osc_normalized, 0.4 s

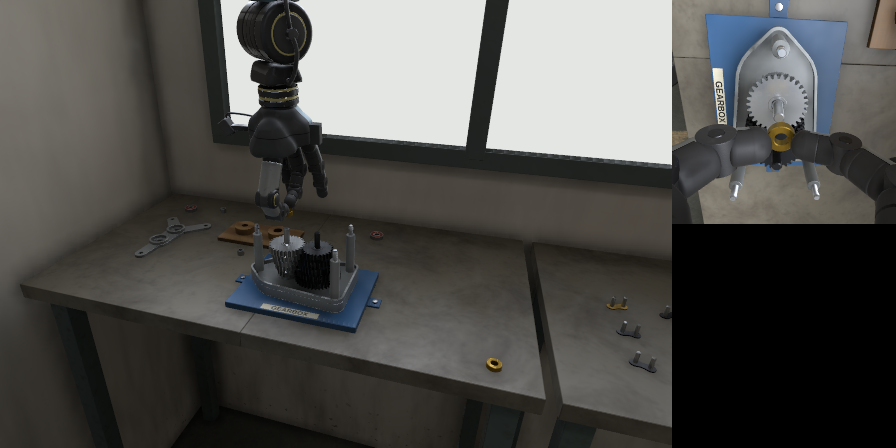R 523 294 157, 5 3 -100, 83 56 6, 13, tips 0 -21 158, 30 98 176, 0 15 160, -30 99 175. Camera 147 -300 463, 57 70 -43, 78 -63 1

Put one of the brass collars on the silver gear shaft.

[-0.004, 0.000, -0.142, 0.000, 0.000, 0.000, 1.00, 0.000, 0.000, 0.000, 0.000, 0.000, 0.000, 0.000, 0.000, 0.000, 0.000, 0.000, 0.000]
